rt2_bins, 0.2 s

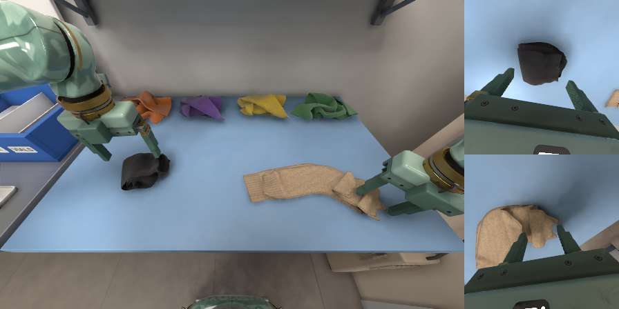R 385 -328 834, 9 10 -99, -61 -78 -14, 60. L 475 236 890, 0 -1 -100, 8 -100 1, 105. Base. Head 0 50. Camera 241 0 1166, 64 0 -77, 0 -100 0

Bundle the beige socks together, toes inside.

0 128 128 124 128 128 128 116 128 128 128 128 128 128 11 128 128 128 128 128
